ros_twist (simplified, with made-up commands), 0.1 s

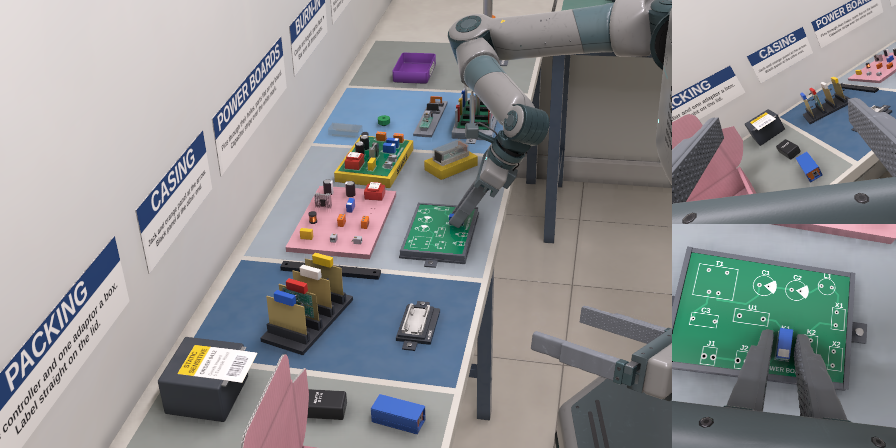R 509 -95 796, 51 -10 -86, -19 -98 1, 23. L 380 593 1038, 82 -57 -7, -57 -77 -29, 128. Base. Camera 549 1651 1871, 11 -84 -53, -99 -8 -7

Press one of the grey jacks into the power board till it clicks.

right_twist: {linear: {x: 0.001, y: -0.001, z: 0.049}, angular: {x: 0.00, y: 0.00, z: 0.00}}
right_gripper: {position: 0.023}
left_twist: {linear: {x: 0.000, y: 0.000, z: 0.000}, angular: {x: 0.00, y: 0.00, z: 0.00}}
left_gripper: {position: 0.128}
cmd_vel: {linear: {x: 0.000, y: 0.000}, angular: {z: 0.00}}
